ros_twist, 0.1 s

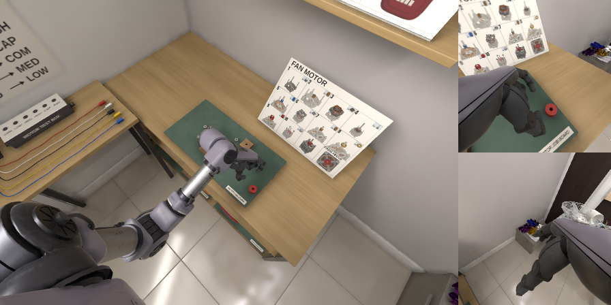R 402 -362 246, 31 13 -94, 38 -92 0, 96, tips 15 -12 123, 26 105 124, 5 106 125, -16 106 122, -40 102 103. L 466 178 89, -21 -41 -89, -96 24 11, 26, tips 15 -18 108, 23 -75 110, 5 -44 74, -11 -41 66, -27 -37 59. Base. Head 43 63. Camera 206 43 833, 33 31 -89, 68 -73 0

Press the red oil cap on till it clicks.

right_twist: {linear: {x: 0.000, y: 0.000, z: 0.000}, angular: {x: 0.00, y: 0.00, z: 0.00}}
right_gripper: {position: 0.096}
right_thumb: {thumb_x: 0.000, thumb_y: 0.000, thumb_z: 0.000}
right_index: {index_x: 0.000, index_y: 0.000, index_z: 0.000}
right_middle: {middle_x: 0.000, middle_y: 0.000, middle_z: 0.000}
right_ring: {ring_x: 0.000, ring_y: 0.000, ring_z: 0.000}
right_little: {little_x: 0.000, little_y: 0.000, little_z: 0.000}
left_twist: {linear: {x: -0.005, y: -0.047, z: -0.103}, angular: {x: -0.09, y: -0.03, z: -0.22}}
left_gripper: {position: 0.026}
left_thumb: {thumb_x: 0.000, thumb_y: 0.000, thumb_z: 0.000}
left_index: {index_x: 0.000, index_y: 0.000, index_z: 0.000}
left_middle: {middle_x: 0.000, middle_y: 0.000, middle_z: 0.000}
left_ring: {ring_x: 0.000, ring_y: 0.000, ring_z: 0.000}
left_little: {little_x: 0.000, little_y: 0.000, little_z: 0.000}
cmd_vel: {linear: {x: 0.000, y: 0.000}, angular: {z: 0.00}}
head: {pan: 0.00, tilt: 0.00}
